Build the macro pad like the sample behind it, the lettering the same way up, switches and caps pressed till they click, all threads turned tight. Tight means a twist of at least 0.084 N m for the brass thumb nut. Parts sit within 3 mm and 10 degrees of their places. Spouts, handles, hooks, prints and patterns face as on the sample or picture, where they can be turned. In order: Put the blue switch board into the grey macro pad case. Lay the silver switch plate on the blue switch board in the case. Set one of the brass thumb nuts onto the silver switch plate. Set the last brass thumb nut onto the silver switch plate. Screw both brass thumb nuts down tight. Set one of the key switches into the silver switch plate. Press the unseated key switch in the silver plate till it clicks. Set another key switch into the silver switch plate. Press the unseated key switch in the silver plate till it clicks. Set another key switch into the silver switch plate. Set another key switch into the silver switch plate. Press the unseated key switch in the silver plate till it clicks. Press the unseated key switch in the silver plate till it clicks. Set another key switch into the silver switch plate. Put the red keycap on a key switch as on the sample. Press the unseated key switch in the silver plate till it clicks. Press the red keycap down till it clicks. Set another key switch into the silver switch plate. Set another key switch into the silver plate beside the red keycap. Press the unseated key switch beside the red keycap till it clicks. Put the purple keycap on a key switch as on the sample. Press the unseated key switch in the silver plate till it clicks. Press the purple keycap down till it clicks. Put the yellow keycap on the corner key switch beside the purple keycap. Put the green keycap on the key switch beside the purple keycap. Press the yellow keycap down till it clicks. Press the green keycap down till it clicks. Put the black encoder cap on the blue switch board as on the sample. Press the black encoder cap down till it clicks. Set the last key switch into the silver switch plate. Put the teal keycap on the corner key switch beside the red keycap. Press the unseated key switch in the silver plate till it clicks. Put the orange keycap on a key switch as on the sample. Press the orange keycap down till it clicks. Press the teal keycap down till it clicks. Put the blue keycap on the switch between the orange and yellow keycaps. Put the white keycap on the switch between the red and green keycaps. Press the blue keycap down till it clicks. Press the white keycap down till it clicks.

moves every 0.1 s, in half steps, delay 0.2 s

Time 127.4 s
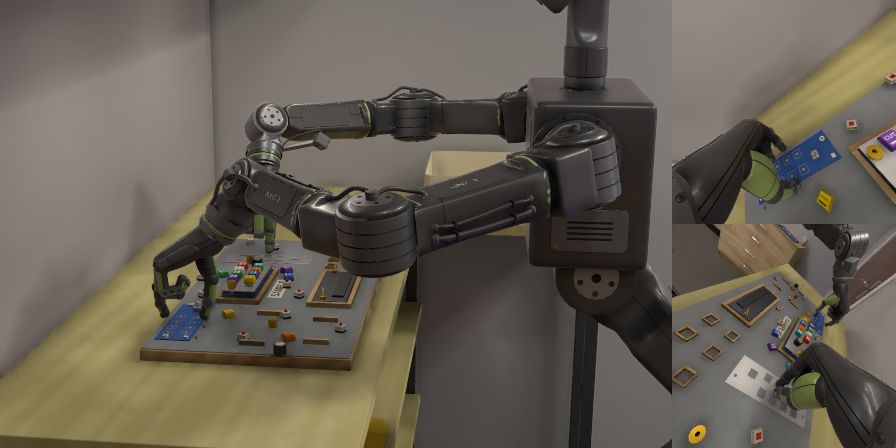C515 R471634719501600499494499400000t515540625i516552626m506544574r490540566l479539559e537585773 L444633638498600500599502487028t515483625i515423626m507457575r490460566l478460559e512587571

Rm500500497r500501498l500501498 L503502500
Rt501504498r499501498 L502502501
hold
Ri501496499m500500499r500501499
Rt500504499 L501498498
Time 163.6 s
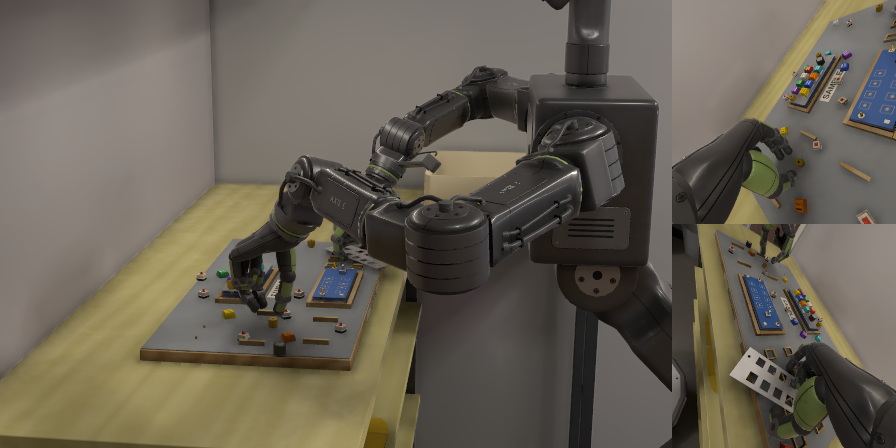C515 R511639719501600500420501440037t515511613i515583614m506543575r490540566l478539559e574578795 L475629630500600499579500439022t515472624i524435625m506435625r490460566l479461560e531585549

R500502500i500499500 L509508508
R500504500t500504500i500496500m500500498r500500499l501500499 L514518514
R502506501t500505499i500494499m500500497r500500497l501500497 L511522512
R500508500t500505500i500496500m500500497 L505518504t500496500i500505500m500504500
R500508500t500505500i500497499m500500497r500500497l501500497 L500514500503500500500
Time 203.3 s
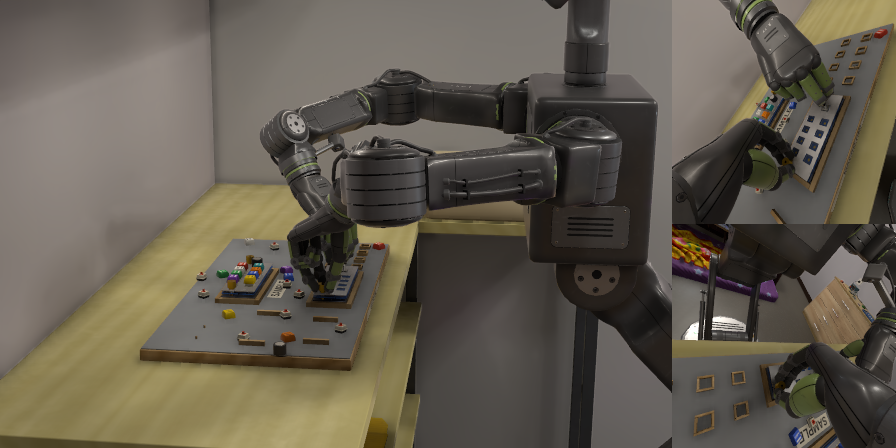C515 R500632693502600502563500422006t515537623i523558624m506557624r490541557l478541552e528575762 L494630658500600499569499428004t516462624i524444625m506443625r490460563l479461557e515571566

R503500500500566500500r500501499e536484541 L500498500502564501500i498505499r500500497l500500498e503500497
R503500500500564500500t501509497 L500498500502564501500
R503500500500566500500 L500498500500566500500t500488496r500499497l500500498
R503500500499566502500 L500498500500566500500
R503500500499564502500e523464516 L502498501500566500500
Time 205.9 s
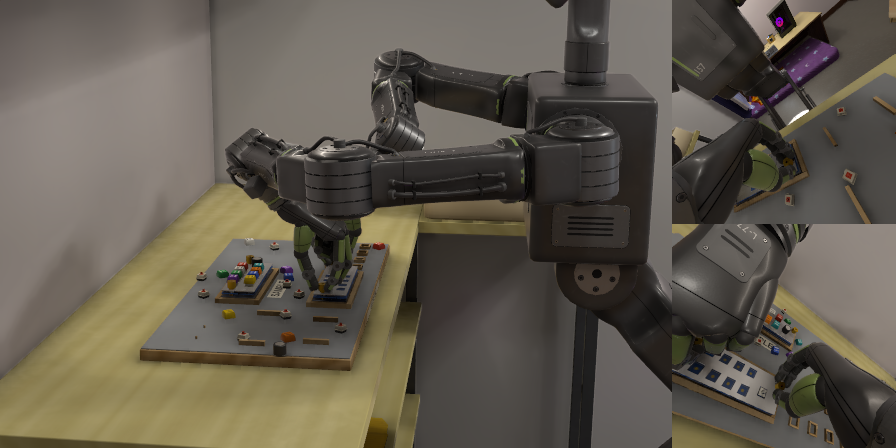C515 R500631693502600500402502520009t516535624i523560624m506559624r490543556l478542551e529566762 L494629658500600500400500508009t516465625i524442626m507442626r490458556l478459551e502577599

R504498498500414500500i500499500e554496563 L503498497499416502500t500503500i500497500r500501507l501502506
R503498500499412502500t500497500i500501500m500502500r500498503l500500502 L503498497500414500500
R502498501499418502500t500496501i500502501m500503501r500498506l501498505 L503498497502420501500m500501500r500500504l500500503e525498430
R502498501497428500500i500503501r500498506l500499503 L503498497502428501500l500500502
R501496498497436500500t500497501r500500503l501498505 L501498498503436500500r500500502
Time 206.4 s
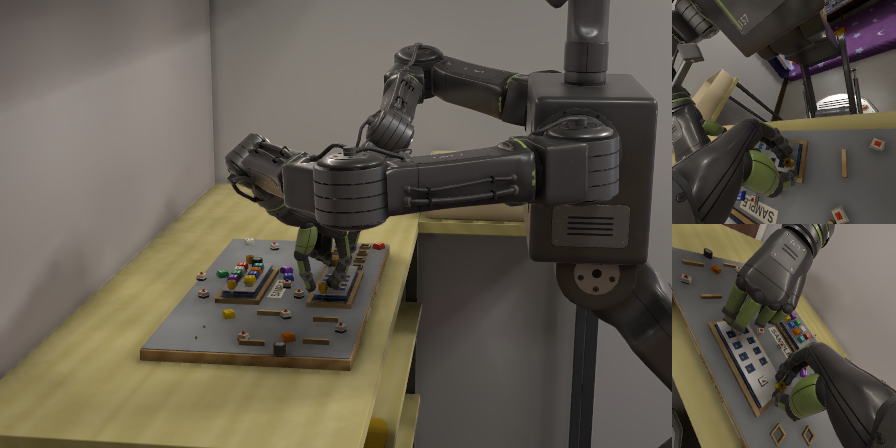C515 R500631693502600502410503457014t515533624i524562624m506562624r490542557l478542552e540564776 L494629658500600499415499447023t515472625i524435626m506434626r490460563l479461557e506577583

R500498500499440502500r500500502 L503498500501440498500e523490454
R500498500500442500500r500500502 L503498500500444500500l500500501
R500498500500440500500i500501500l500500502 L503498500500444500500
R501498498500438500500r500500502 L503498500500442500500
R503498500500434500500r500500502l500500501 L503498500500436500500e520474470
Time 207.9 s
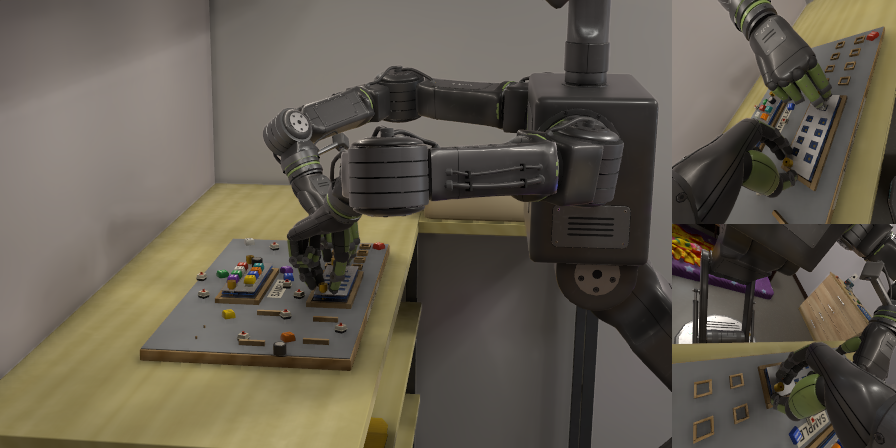C515 R500631693501600501571500429020t515529625i523565625m506563625r490540566l479539559e528574762 L494629657500600499576500435022t515472625i524435626m506435625r490460566l479461560e515568566

R503500500502440501500t501509497i499496499m500497499r500500497 L503498503499440502500i500504500m500505500r500500501e471500562
R503498500502466501500t500508498i499496499m500497499r500500497l501501498 L502498501500466500500t500496500i500505500m500505500l501500500
R503498500502492501500l500500498 L503498500500492500500t499496500i500505500m500505500
R506498499502522501500t500507498r500500497l500500498 L504498498500520500500t499500500i500505500m500500499
R506500499500548500500t500507498i500498500m500498500r500500497l500500498e513502537 L504500498498546499500i500506500m500499499
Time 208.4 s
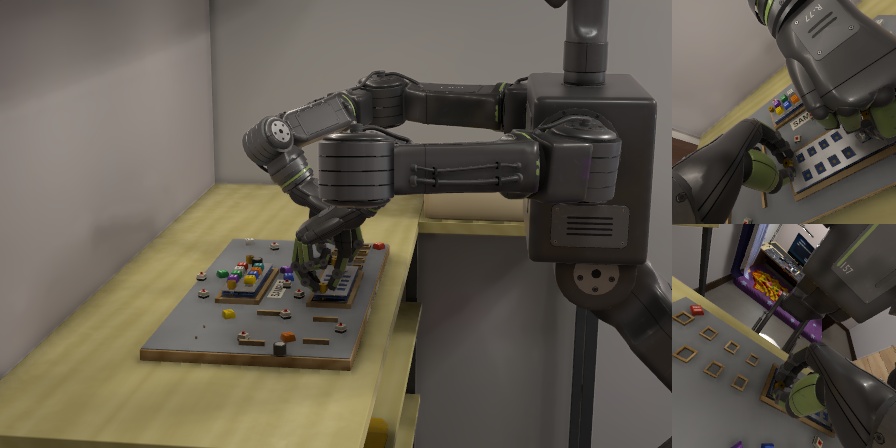C515 R499631693502600501599498485008t516537623i523560624m506559623r490540562l479540556e521574748 L494629658499600500600501492009t516466624i524442625m506442625r490460566l478461560e507569581

R504500501500574500500l500501498 L503500500498572499500t500495499i499502499m500504499
R504500501500590500500t501508498r500501498l500501498 L503500500500588500500t501491498i498503498m500506499r500500498l500499499
R504500501500592500500t501509497i500498499m500498499l500501498e542496572 L503500497502588501500t501487496i498504497m499508497r500500497l500500497e539492438
R504500501500586500500i500497499r499501498 L503500497502582501500i499506498
R504500498499578502500r499501499l500501499 L501498498501576498500r500500497l501500497
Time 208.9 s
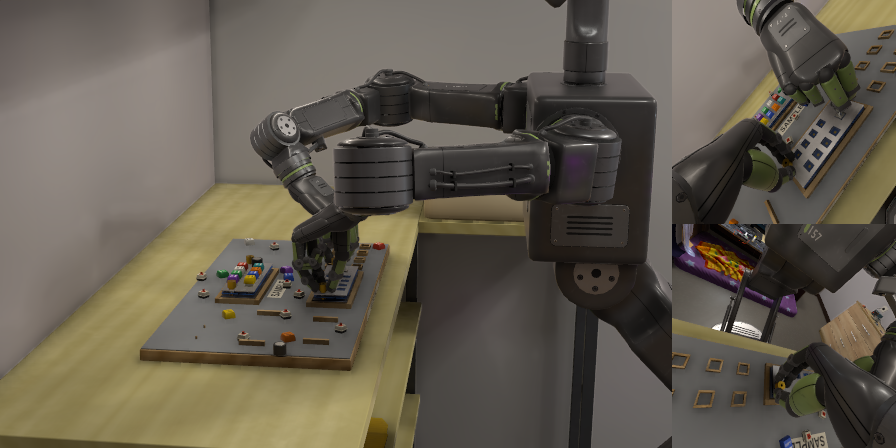C515 R500631693502600502580500440007t516537623i523559625m506558624r491540558l479540553e526575759 L494630658500600498584500446006t515465625i524445626m507443626r490460566l479461559e513569569

R504500498499572502500e540488549 L498498499501570498500t499489497i499506498r500500497e509494492
R504500498500568500500r500502499 L498498499503564500500m500508497r500500497l501499498
R504500498500568500500 L498498499502562501500t499489496m500507497r500500497l500500498
R503500500497568500500 L498498499502564501500
R503500500497568500500e529468524 L500498500502566501500t498488496i499504498r500499497l500500498
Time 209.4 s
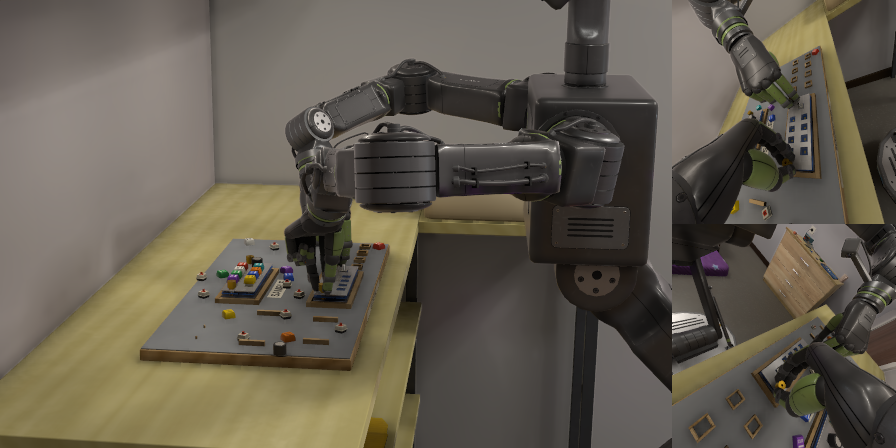C515 R500632693502600502521502402006t516538623i523558624m506558623r490542556l478542551e536571773 L495630658500600499529499404004t516464625i524446625m506443625r490460561l479460555e517567563

R501498498500566500500 L500498500500566500500
R503498497500564500500 L500498500500562500500
R503498497499560502500 L500498500500560500500r499499498l500499499
R504498498499558502500 L502498501500558500500
R504500498500560500500e500492500 L500498503500558500500e476508545
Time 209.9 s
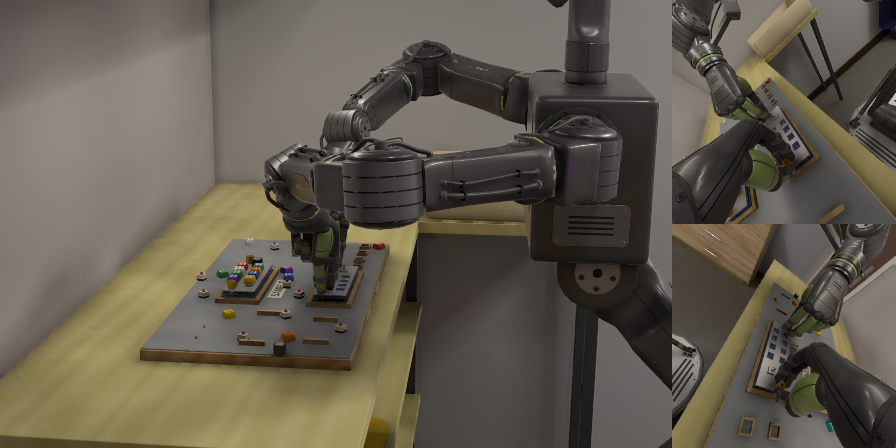C515 R500632693503600502460503408006t516538623i523559624m506558623r490543556l478542551e543562778 L494630658500600499470499405004t516464624i524446625m506444625r491459558l479460552e513573568

R504500498500564500500 L500498503500562500500t498488496i499503499r500498499l500499499
R501500498500570500500 L500498503499570502500
R501500498500578500500 L500498503499576502500
R501500498500586500500 L500498503499584502500
R501500498502590501500e443500440 L500498503500588500500e477490580
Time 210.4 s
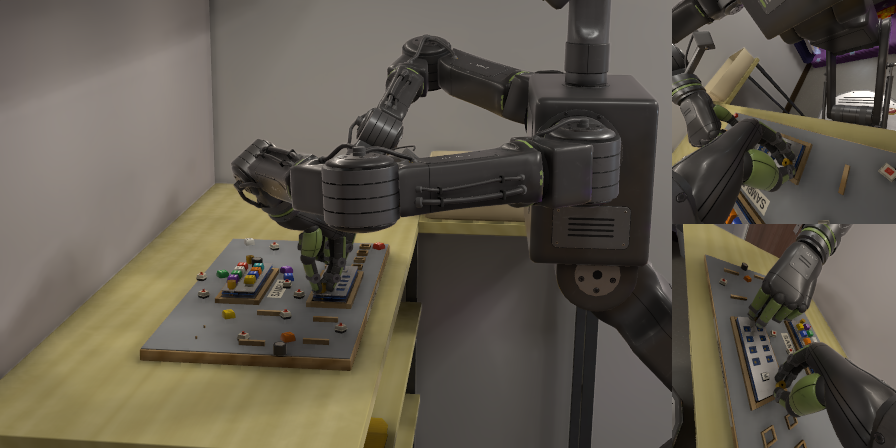C515 R500632693502600501415503447006t516538623i523559624m506558624r490543556l478542551e542561776 L494630658500600500422500438004t516464625i524446625m506444625r490457556l478459551e507576580

R501498498502578501500 L500498503500578500500
R500498500502560501500 L503496503499560502500
R502500501503534500500 L503496503499534502500t501488496i498505498
Rt502509498
hold
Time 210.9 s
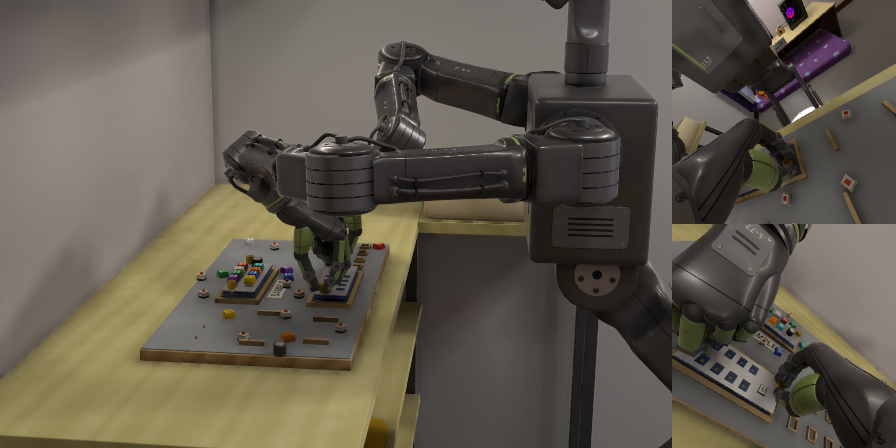C515 R500632693501600500401501516006t516538623i523559624m506558624r490543556l478542551e530563763 L494629658501600500400501504004t516463624i524445625m506444625r490457556l478459551e502576598

R502498501500500500500
hold
Rt501506498m500498500 Lt499491497i499504499m500505498
Rt500502499i500499500m500499500 Lt500497499i500501499m500502499
R499498502t500499500i500501500m500501500 L502496501t500501500i500499500m500499500
Rt500497500i500503500m500504500 Lt500503500i500497500m500497500
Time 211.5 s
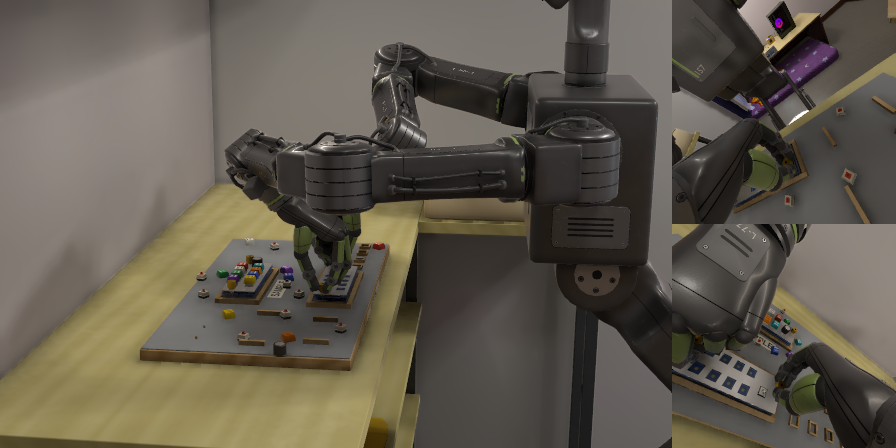C515 R500631693501600501402501522006t516538624i523559624m506558624r490543556l478542551e529563761 L494629658501600500400501509005t517464624i524445625m506444625r490457556l478459551e502576599

R502498501500496500500t500496500i500505500m500505500 L502496501499496502500t500505500i500495500m500495500
R503498500500476500500i500503500m500503500 L502496501499476502500t499508500i500491500m500492500r500502504l500500503
R503498500500452500500i500501500 L501496498499454502500t499505500i499491500m500494500r500501503l500501503e505500465
R503498500498430499500t500497500m500501500r500498504l501498502 L503498497499430502500t499503500i499496500r500502507l501502506
R503498500498414499500t499496501i500501501m500502501r500499504l501497503e555494562 L503498497500416500500t499500500r500501504l500501504e519498427
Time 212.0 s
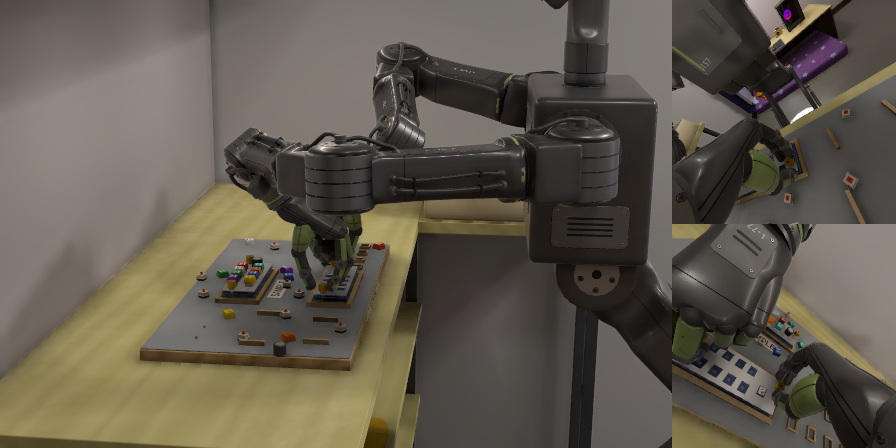C515 R500631693501600501400501509015t516533624i524563624m506563624r490543556l478542551e530563763 L494629658500600499400500496019t516471625i524437625m506436626r490458558l478459552e502576598

R502498501500414500500i500502501r500498507l500498505 L503500497502416501500i500501500r500500504
R503496500499420502500t499498500 L503498497502420501500m501500500r500500502l500500502
R503496500497426500500m500501501r500500503l500500502 L503498497501428498500r500500502
R502496501500434500500r500500502l501500502 L501498498501436498500e522490448
R499496502499440502500t500499500r500500502 L503498500500442500500r500500502l501500501
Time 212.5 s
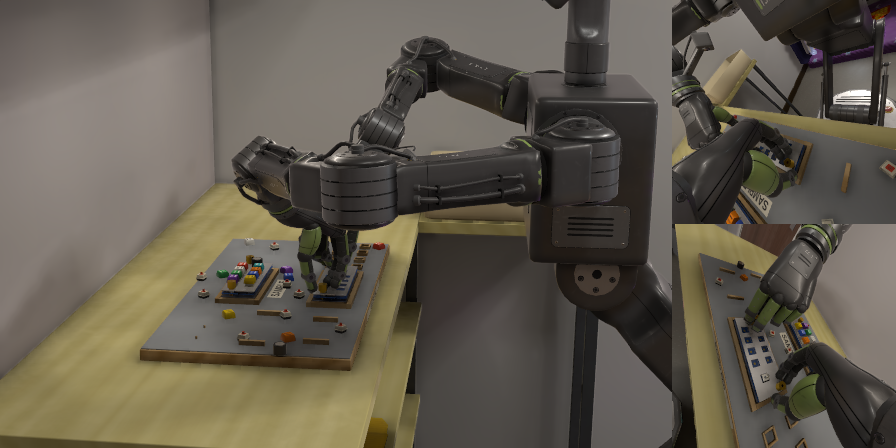C515 R500632693502600501421503438021t515529624i524565625m506564625r490540563l478539556e542561777 L494629658500600499429499429022t515472625i523435625m506434626r490459564l478460558e507576579

R500498500499442502500l500500502 L503498500500444500500r500501501
R500500500500442500500r500500502l500500502 L504500498500444500500r500501501
R501498498500440500500 L501496498500442500500l500501501e520476470
R503498500500436500500 L501496498500438500500
R503498500499432502500 L503498500500434500500
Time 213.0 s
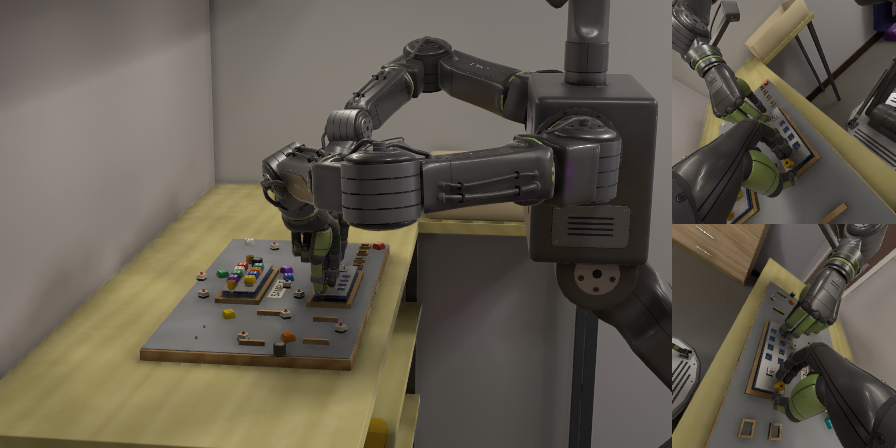C515 R500632693502600502468502405022t515528624i524565625m506565626r490541566l479539559e543561778 L494629658500600499478499403022t515472625i523435625m507434626r490460566l479460559e513573568

R503500500499432502500e471528476 L504500501500434500500
R504498498500434500500 L504498501500436500500
R501498498500434500500 L504498498500436500500
R501500498500434500500 L504498498500434500500
R501498498502428501500e458508447 L502498501500428500500
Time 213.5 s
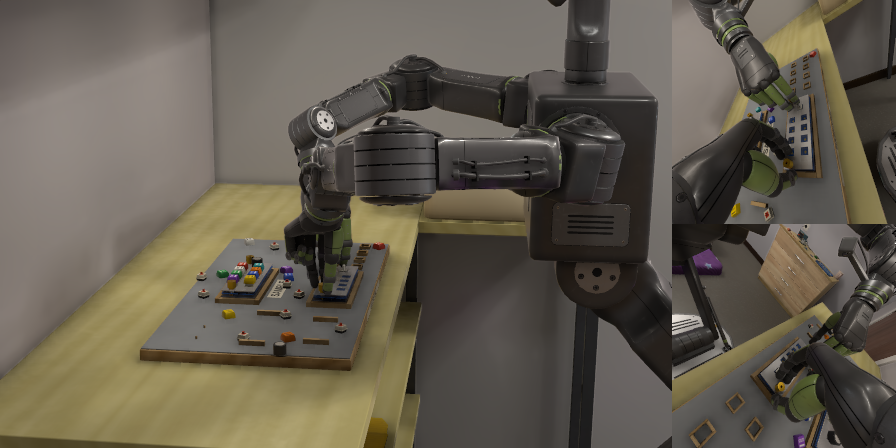C515 R500631693502600501529501404022t515528624i523565625m506565626r490541566l479539560e536570773 L495630658500600499538499407022t515472625i523435625m507434626r490460566l478461560e517564563

R501498498502422501500t500501500m500499500 L500498503499422502500t500499500i500501500m500501500e475504536
R503500500500412500500t500505499i500498499m500497499r500500499l500500499 L502498501499414502500t500494499i500502500m500503499r500500499l500499499
R504502501500408500500t501508498i500496499m500497499r500500497l501500497e458502426 L500496503500410500500t500495500i500504500m500505500r499500500
R504502501500420500500t501510498i500495499m500497499 L503498503500420500500t500495500i500505500m500505500r500500501
R502500501502440501500t501508498i499496499r500500497l501501497 L503498503499440502500t500497500i500505500m500505500r500500501l501500501
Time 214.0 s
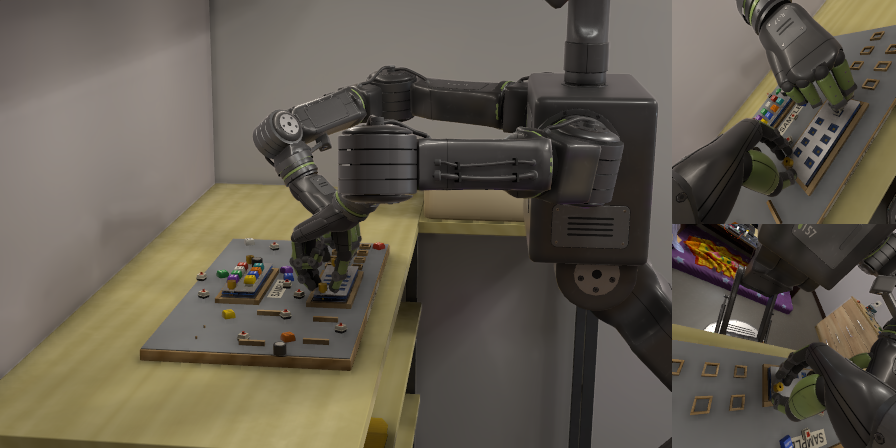C515 R500631693502600501587499450016t515531624i523563625m506561624r490541566l479539559e525573758 L494629657499600499590500457018t515469624i523436625m507436625r490460566l478461559e513566570

R503498500502466501500t500507498i499497499m500498499r500500497l501500497 L502500501499466502500t500496500i500505500m500505500e485498537
R503498500502492501500i500498499m500498499r500500497l500500498 L503498500500492500500t500496500i500505500m500505500
R503498500502524501500i500498500r500500497l500500498e507500516 L503498500498522499500t500501500i500505500m499500500
R504498501500550500500m500499500r500500497l500500498 L503500500498548499500t500498499i500502499m499502499
R504500501500574500500t500506498l500501498 L503502500500572500500t500493498i499503499m500504498r500500498l500500499
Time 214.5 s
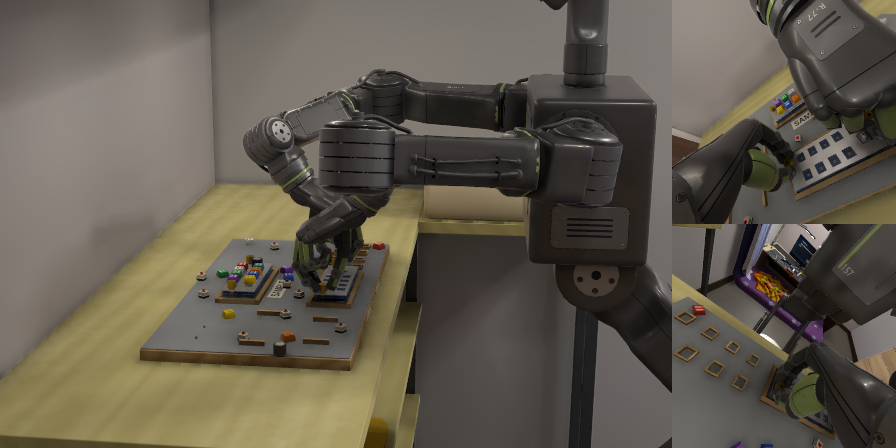C515 R500631693501600501598499482007t516536623i523559624m506558623r490540561l479539555e521573748 L494629658499600499599501489008t515465625i524442626m507442626r490460567l479461560e507566582

R504502501500590500500t501507498i500498500m500499500r500501497l500501498 L503502497501586498500t500488496i499503498m500506497r500500497l500500497
R503500500500590500500 L503498497501588498500t500487496i499504498
R503500500500584500500m500498500l500501499e544480560 L501498498502582501500t500489497i499505498m500506498r500500497l501500497e529488459
R503500500500578500500r499501499 L500498500502574501500r500500497
R504498501500570500500i499498499l500501499 L500498500501568498500r500500497l501499498
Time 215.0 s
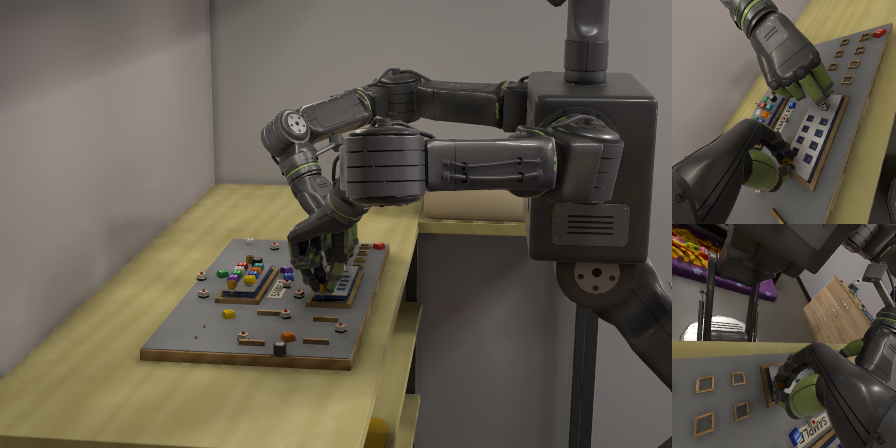C515 R500632693502600502562500422006t515536623i523558624m506557623r491541557l479540552e528575763 L494630658500600498568499427005t516463624i524443625m506443625r490460564l479461557e515566566

R503498500499566502500t502507498r499501499 L500498500503564500500r500500497l500500498
R503500500499564502500r500501499e533478533 L500498500502562501500
R503500500499566502500 L500498500499566502500t499489496m499504498r500499497l500500498
R503500500500568500500 L500498500500568500500
R503498500500564500500i500497499 L502498501503566500500
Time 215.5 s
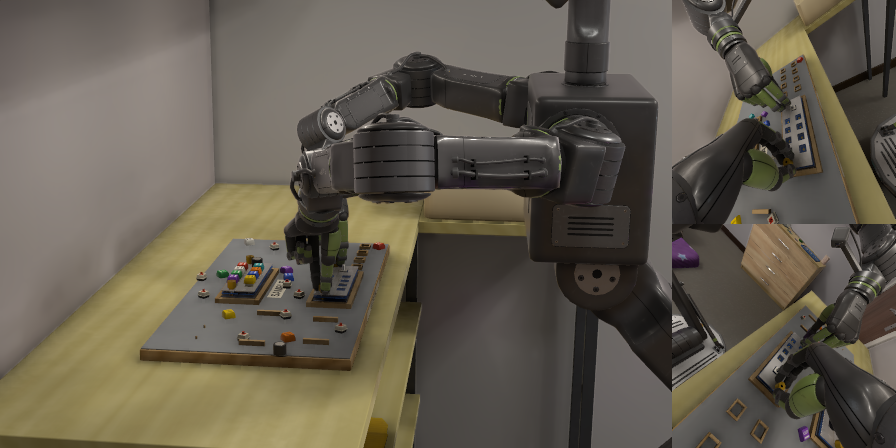C515 R500632693502600502502502400006t516537623i523558624m506557624r490542556l478541551e538569775 L494630658500600499512499401005t517463625i524444625m507444625r490460560l479460554e517564564

R503498500500562500500e515456504 L502498501502562501500t498490496r500499498l500499498
R503498500498560499500m500498499 L502498501500558500500
R503500500500558500500 L502498501500558500500
R503500500501558498500 L502498501499560502500r499499499l500499499e476508545
R503500500501562498500 L502498501499562502500
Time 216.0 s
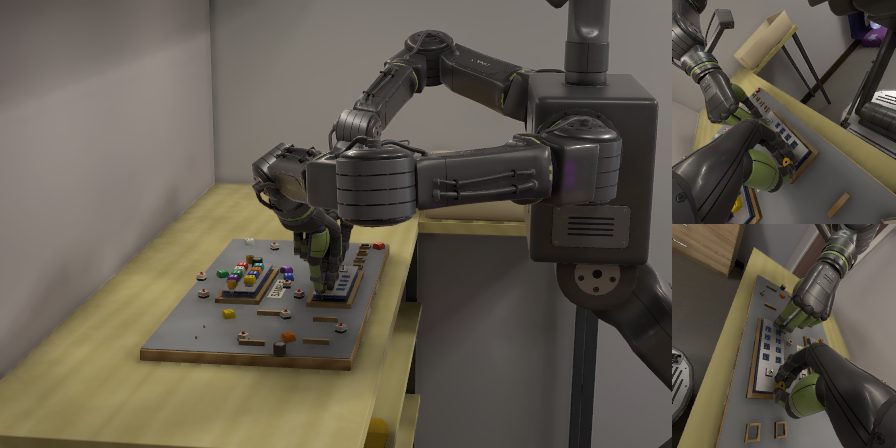C515 R500632693502600501445502416006t516537623i523558624m506557624r490543556l478541550e544558778 L494630658500600500455500411004t516463624i524444625m506444625r490459557l478459551e512572570

R501500498500570500500 L502498501499568502500
R501500498500578500500 L502498501499576502500
R500500500502588501500e452508455 L502498501499584502500e475498580
R500500500503592500500 L500498503499590502500
R500498500502580501500 L502498501497578500500
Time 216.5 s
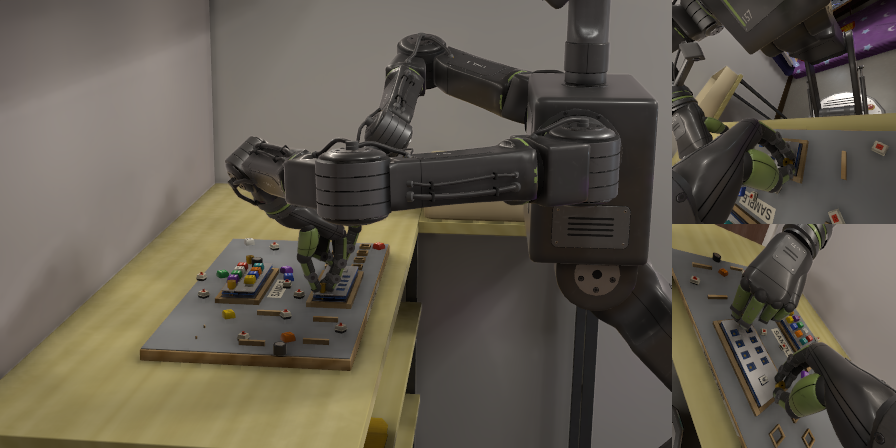C515 R500632693502600500406502467005t516537623i523558624m506557624r490543556l478541550e540559774 L494630658500600500410500456004t516463624i524444625m506444625r490458556l478458551e506575584

R500498500502562501500e461500447 L503498503497560500500t497490497r500499500
R500498500503536500500 L503496503499534502500
L502496501499512502500
hold
hold
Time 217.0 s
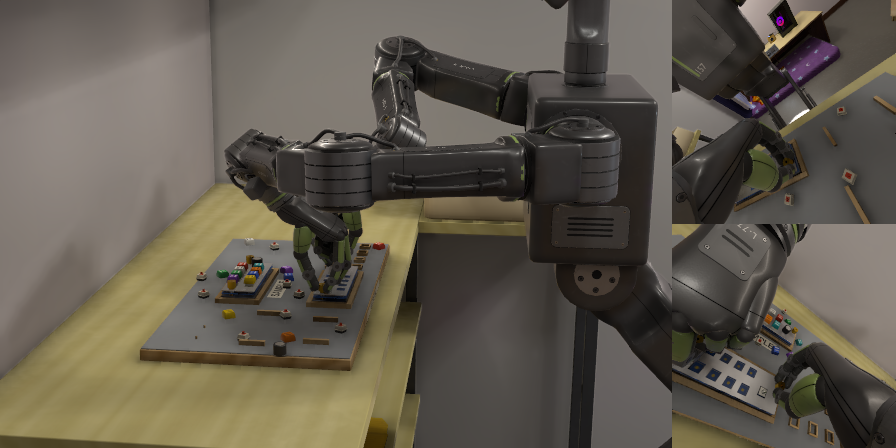C515 R500631693501600501402501521006t516537623i523558624m506557623r490543556l478541550e529559761 L494629658501600500400501508004t516463624i524444625m506444625r490457556l478458551e502575599

Rt500503500i500498500m500499500 Lt499495498i499503499m500502499
Rt500501500i500499500m500500501 L503496500t500501500i500501500m500501500
R502496501t500498500i500502500m500502500 Lt500502500i500498500m500498500e499492502
R502498501500496500500t500497500i500504500m500504500 L502496501499496502500t500504500i500496500m500496500
R502498501500478500500 L503496500499478502500t499507500i500492500m500491500r500501502l500501501
R503498500498454499500m500502500 L503496500499454502500i500492500m500493500r500503503l501502505
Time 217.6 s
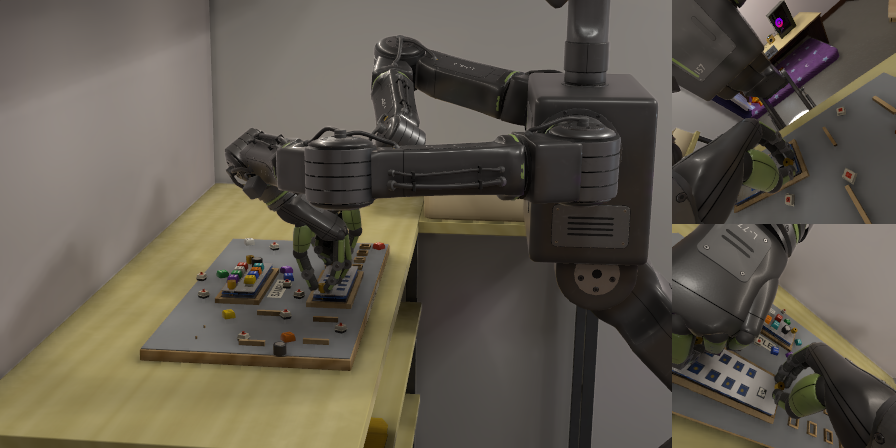C515 R500631693501600501402501521009t516535623i523559624m506558624r490543556l478541550e529559760 L494629658501600500400501508008t516465624i524442625m506442625r490457556l478458551e502574599

R503496500498428499500t500498500i500502500m500503500r500498502l500500502 L503498497499430502500i500495500r500502506l500501504e510500441
R503498500499414502500t499497501i500502501m500503501r500499504l500499503 L503498497500414500500t500501500i500499500r500501504l501502504
R503496500499412502500t499496501i500502501m500503501r500497505l501498506e550496552 L503498497500414500500l501501504e523496423
R503498500500418500500i500502501m500502501r500499506l500499503 L503498497500422500500r500500502l501501504
R500498500497428500500e526480519 L503498497502430501500r500500502
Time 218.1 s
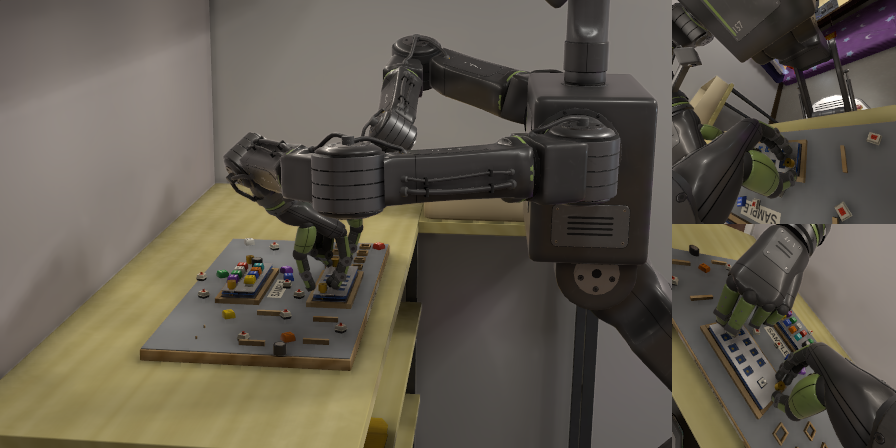C515 R500632693502600501407502464017t516531624i524563625m506563624r490541559l478541553e537560772 L494629658500600499412500452022t515472624i524434625m506435625r490460562l478461556e504574587

R500498500497436500500t500499500i500501500r500501503l500500502 L501498498502436501500r500500502
R500494500499440502500r500500502e506490502 L501498498500442500500r500500502l500500501e523486457
R500496500499444502500r500500502 L501498498500446500500r500500502
R500498500500444500500l500500502 L503498500500444500500r500500502
R503500500500440500500r500500501 L503498500502442501500e521476468
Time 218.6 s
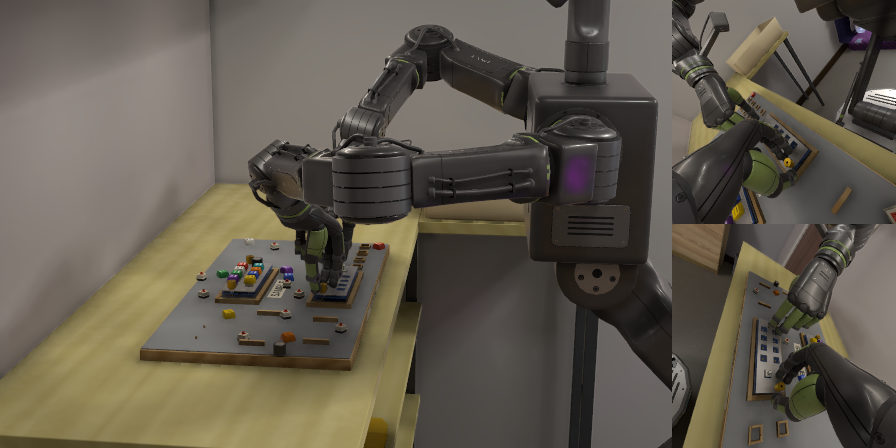C515 R500631693502600501447502415021t515529624i524565625m506565625r490540565l478540557e544556777 L494629658500600499457499410022t515471624i524435625m506435625r490460565l479461559e511572572

R504500498500434500500l501500501 L504498498502438501500
R503498500500432500500l501500501 L504498498500434500500
R503498500499432502500 L503498500501436498500
R504498498499434502500l500499501e469526472 L503498500501438498500
R501498498500436500500 L504498501498438499500
